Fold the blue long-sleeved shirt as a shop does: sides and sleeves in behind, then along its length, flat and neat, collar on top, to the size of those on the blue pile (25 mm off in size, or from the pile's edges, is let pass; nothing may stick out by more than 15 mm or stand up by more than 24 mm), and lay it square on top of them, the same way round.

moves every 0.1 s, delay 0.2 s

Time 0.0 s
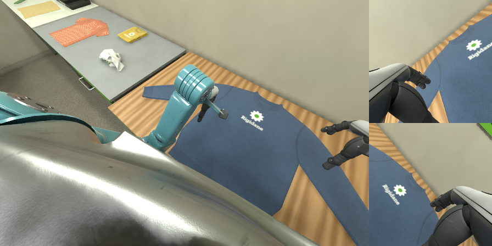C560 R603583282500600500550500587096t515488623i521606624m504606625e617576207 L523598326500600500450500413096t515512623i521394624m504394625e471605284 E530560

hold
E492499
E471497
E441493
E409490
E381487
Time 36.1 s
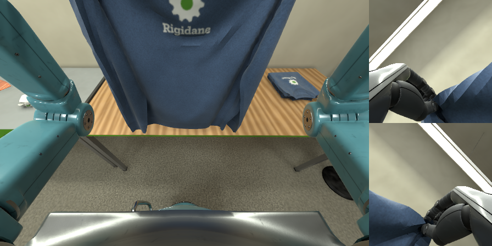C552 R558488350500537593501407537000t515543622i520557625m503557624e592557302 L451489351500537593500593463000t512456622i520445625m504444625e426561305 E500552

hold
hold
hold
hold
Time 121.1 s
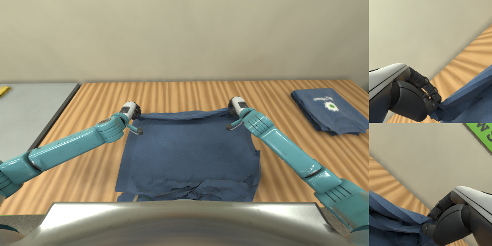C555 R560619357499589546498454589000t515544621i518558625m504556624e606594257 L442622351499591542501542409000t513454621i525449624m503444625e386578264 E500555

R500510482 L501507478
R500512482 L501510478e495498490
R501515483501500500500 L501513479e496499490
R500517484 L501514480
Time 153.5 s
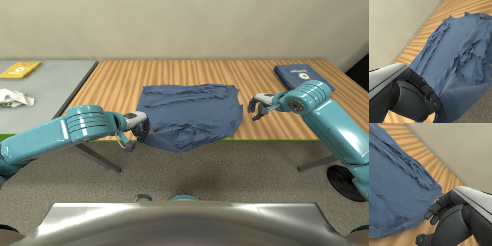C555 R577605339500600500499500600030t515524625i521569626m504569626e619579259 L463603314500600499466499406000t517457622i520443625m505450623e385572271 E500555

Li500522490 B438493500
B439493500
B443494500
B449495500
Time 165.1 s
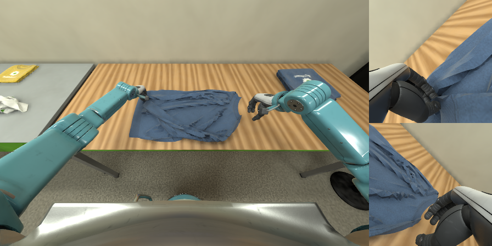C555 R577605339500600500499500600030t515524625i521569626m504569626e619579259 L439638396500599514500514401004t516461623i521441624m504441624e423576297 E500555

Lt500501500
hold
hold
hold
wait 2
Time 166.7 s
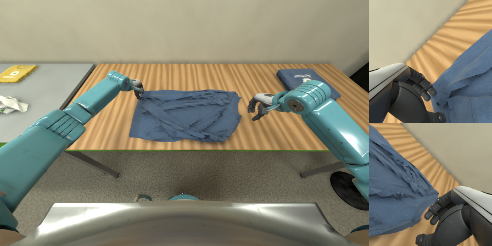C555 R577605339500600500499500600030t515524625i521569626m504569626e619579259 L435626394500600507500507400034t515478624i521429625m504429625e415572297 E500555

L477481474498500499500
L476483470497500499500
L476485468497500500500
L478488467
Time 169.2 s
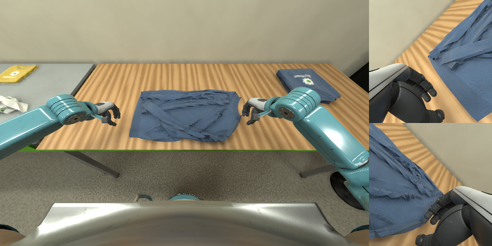C555 R570608335500600500499500600032t515523624i521570626m504570626e617582259 L422617339500600500500500400025t515472624i521432625m504431625e374562258 E500555

R479514489 L522511493
R480515491 L520513494
R482516492 L519513495
R483517493 L517513496
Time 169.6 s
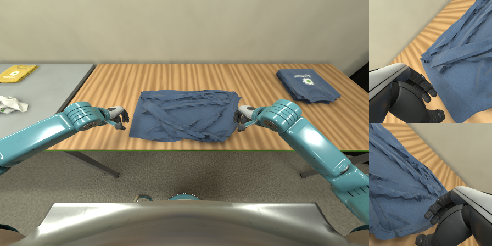C555 R560615330500600500500500600032t515523624i521570626m504570626e611588258 L433622335500600500499500400027t515474624i521432626m504432625e379570261 E500555

R484518494 L516514496
R485519496500501500500 L514516497e508510505
R486520497 L513517497
R487522498 L512519498
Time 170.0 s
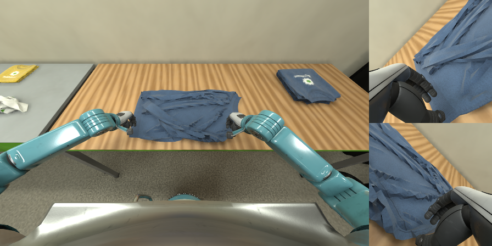C555 R554621327500600500500500600032t515523624i521570626m504570626e608592257 L439627334500600500499500400028t515475624i521432626m504432625e382575262 E500555

R489522498 L510521498
R491518499 L507518499
R494513499 L504513499
R497507500 L502507499
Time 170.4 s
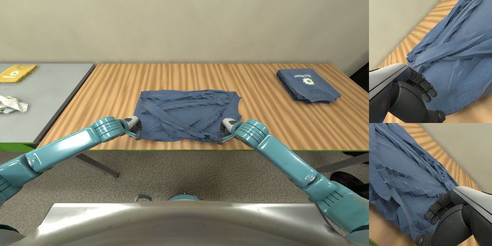C555 R548630326500600500501500600032t515523624i521570626m504570626e603596255 L444635333500600500499500400028t515475624i521432626m504432625e385579263 E500555

hold
hold
hold
R502503501 L500501501t500502500i500498500m500498500
R503507502 L500503501
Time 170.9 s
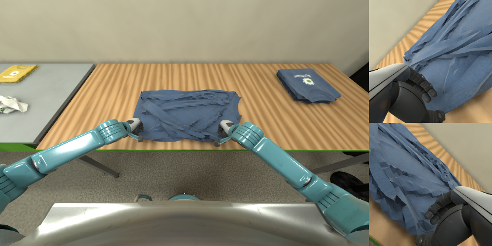C555 R547633326500600500501500600032t515523624i521570626m504570626e602597254 L444637333500600500499500400028t515475624i521432626m504432625e387581262 E500555

R503510502 L500504501m500498500
R503510503 L500505501
R504510503 L501505501
R504510503501500501500 L501505501
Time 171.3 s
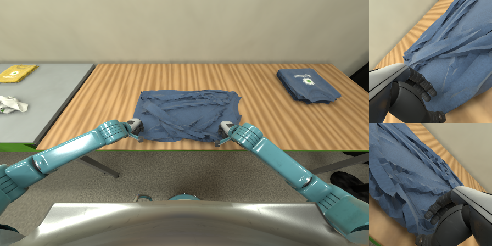C555 R549636327500600500501500600032t515523624i521570626m504570626e602598253 L444639333500600500499500400032t515477624i521430626m504430625e387582262 E500555

R503510503 L500504501
R502509502 L500504501
R501505501
hold
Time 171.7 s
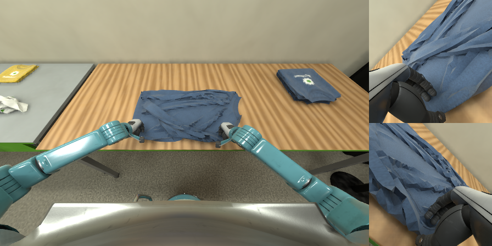C555 R550640328500600501501499600032t515523624i521570626m504570626e602598252 L444640334500600500499500400032t515477624i521430626m504430625e388582262 E500555

hold
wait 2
R500502500 L500501500
L500503500
R500503500 L500503500
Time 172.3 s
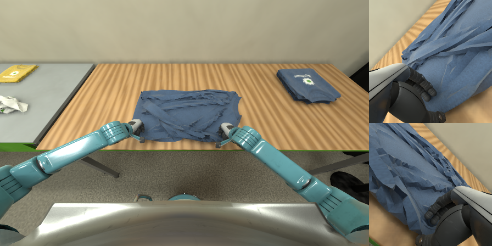C555 R550641328500600501501499600032t515523624i521570626m504570626e602598252 L445641334500600500499500400032t515477624i521430626m504430625e388583262 E500555

R500503501 L500503500
R500503500 L500503500
R500503500 L500503500499500500500
Rm500501500 Li500499500
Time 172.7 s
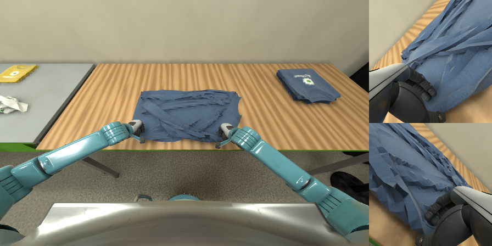C555 R550642329500600501501499600032t515523624i521570625m504570625e602598252 L445642334500600501499501400031t515477624i521430626m504430625e388583262 E500555

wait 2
Rt500501500i500499500 Lt500499500i500501500m500501500
R500502501t501509498i500495499m500498499 Lt500491498i500505499m500502499
R500502502t500503500i500498500m500498500 L500503501t500498500i500502500m500501500
Rt500504500i500496500m500496500 L500502502t500497500i500504500m500504500
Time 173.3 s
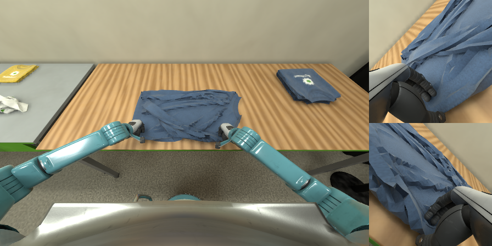C555 R550642329500600501501499600030t515524624i521569625m504570625e602598252 L445642334500600500499500400030t515476624i521431625m504431625e389583262 E500555

R500502501m500497501 Lt500498501m500505501
R500502502t500503500i500496500m500496500 L500502501i500503501
R500503502t500503500i500496500m500496500 L500502502t500496500i500504500m500504500
Rt500503500i500496500m500496500 Lt500496500i500505500m500505500
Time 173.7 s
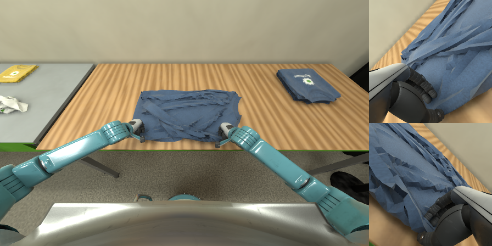C555 R550642330499600501501499600021t515529624i521565625m504565625e602598252 L444642335500600500499500400021t515471624i521435625m504435625e389583263 E500555

R500503501t500503500i500496500m500496500 L500503501t500495500i500505500m500505500
Rt500504500i500496500m500496500 L500503501t500496500i500505500m500505500
R500502500i500496500m500496500 Lt500495500i500505500m500505500
Rt500504500i500496500m500496500 L500503500t500495500i500506500m500505500
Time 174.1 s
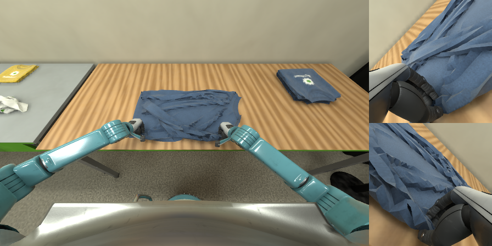C555 R550642331499600501501499600013t515533624i521560625m504560625e601598253 L444642336500600500499500400011t516466625i521440626m504440625e389583263 E500555

R500503500t500504500i500496500m500496500 Lt500495500i500506500m500505500
Rt499504500i500496500m500496500 Lt499495500i500507500m500505500
Rt499504500i500495500m500496500 L500503498t499494500i500507499m500505500
Rt500505500i500495500m500496500 Lt500492499i500502499m500506500
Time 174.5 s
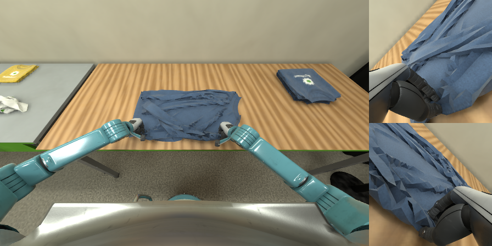C555 R550642331499600501501499600004t516537624i521556625m504556625e601598253 L445642336500600500499500400002t516463625i521445626m504446626e389583264 E500555

Rt500506500i500494500m500495500 Lt500495498i500503499m500505499
Rt500503499i500497499m500494499 Lt501482493i499513495m501506496
Rt501513496i499492497m500496498 Lt503469487i498520491m501510494
Rt502526490i498484493m501493496 Lt504462481i497523488m501512493
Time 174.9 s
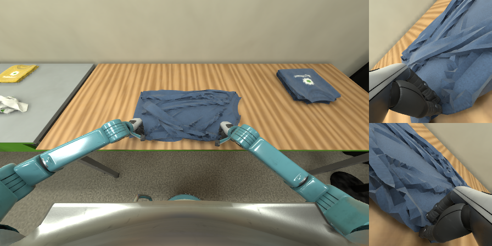C555 R550642331499600501501499600001t515537626i521553626m504553626e601598253 L445641336500600500499500400000t515463626i521449626m504449626e389583264 E500555

Rt504538483i498479489m501489494 Lt505465483i497517491
R501503498t505539482i499478489
R502501499 L499501500
R503498499499499500500 L499501499
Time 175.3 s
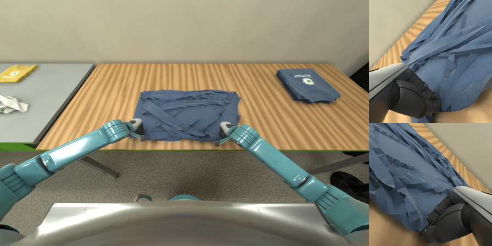C555 R550642331499600501501499600000t514537626i520551626m504552625e601598253 L445642336500600500499500400000t513458625i521456623m504449625e389583264 E500555

R504494499 L499499499i497516491
R507490499499500499500 L500497498
R509490499499500499500 L500496498
R510493500 L500496498
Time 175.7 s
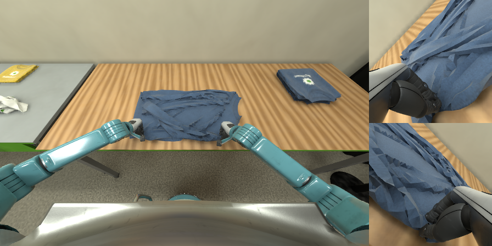C555 R551640330500600500500500600000t515538626i522552626m503551625e603597253 L444641335500600500499500400000t513458624i521456623m504449625e389583263 E500555

R511496500 L500496499
R511497500 L500496500500499500500
R513497501 L500496500
R513498501 L500496500
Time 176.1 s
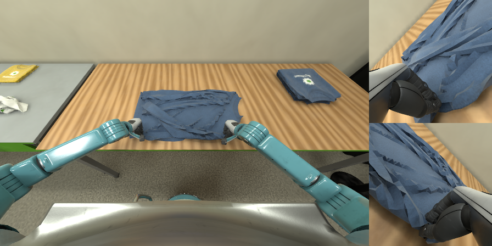C555 R556637330500600499500501600000t516538626i522552626m503551625e606595253 L444640335500600499499499400000t513457624i521456624m504449625e388583263 E500555

R514498501 L499496500
R515498501 L499496500
R517499501 L499496501
R517500502 L499496502
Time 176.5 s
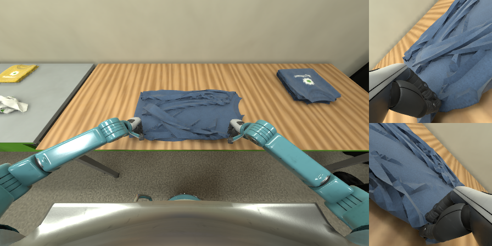C555 R561636331500600499500501600000t516538626i522552626m503551625e609593252 L444638335500600500500500400000t512457624i521456624m504449626e388582263 E500555

R515499502 L499497502
R511500502 L499498501
R507500501
hold
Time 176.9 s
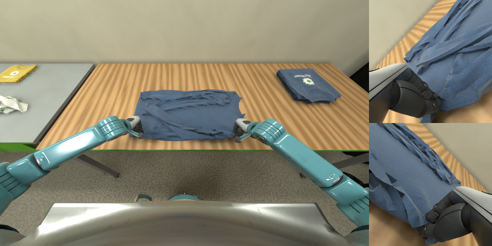C555 R568636331500600499500501600000t516538626i522552626m503551625e613589250 L444637335500600500500500400000t512457624i521456624m504449626e388581264 E500555

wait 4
R500500499
hold
hold
hold
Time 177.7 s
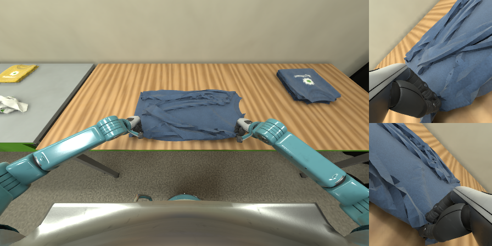C555 R569636331500600499500501600000t516538626i522552626m503551625e614588250 L444636335500600500500500400000t512457624i521456624m504449626e388581264 E500555

hold
R500496502499500500500 L500496501
R500491504 L500492503499500500500
R501485508499500500500 L500487507
R502482511499501500500 L500484509498501500500
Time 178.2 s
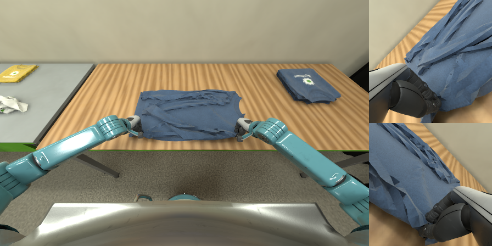C555 R569635332500600499500501600000t516538626i522552626m503551625e615588250 L444635336500600499500499400000t512457624i521456624m504449626e388581264 E500555

R501481514498501500500 L500484511498501500500
R500483516 L500486514498500500500
R501486519497500500500 L500489516497500500500
R502489521495500500500 L501491518496500499500
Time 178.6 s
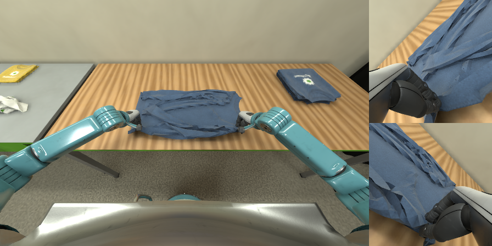C555 R569627337500600497501503600000t516538626i522552626m504551625e614587255 L444629340500600497499497400000t512457624i521456624m504449626e388579267 E500555

R501491524495500500500 L500492521495500500500
R500492526496500500500 L500494523495500500500
R500494526496500500500 L500496523495500500500
R501496526496500500500 L500498521496500500500
